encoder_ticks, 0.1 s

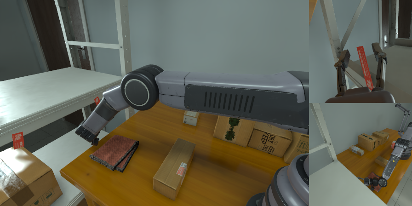R joints -50 88 50 -105 57 129, 561 412 91, 96 -13 -25, 9 99 -14, 45. Camera -54 335 436, 86 -24 -45, -26 -96 1
1481,3044,2614,856,2702,3513,45

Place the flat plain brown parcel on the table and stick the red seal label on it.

1494,3068,2561,866,2685,3481,20
